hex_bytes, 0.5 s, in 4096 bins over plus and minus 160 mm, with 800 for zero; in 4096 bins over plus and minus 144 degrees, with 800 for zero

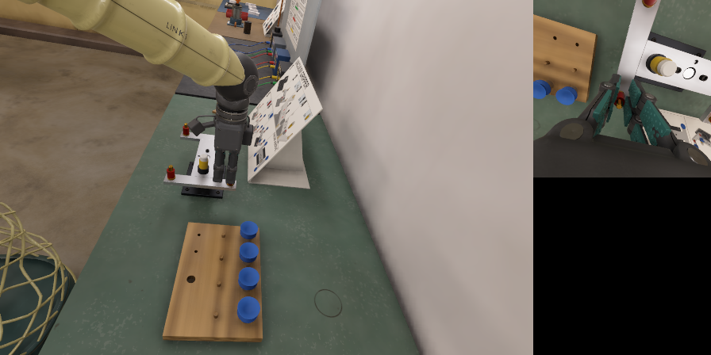R -27 422 522, -1 100 0, -3 0 100, 17. Camera 1390, 11 62 77, 99 -17 0

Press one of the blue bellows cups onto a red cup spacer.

7FC8007F8800800800BDC
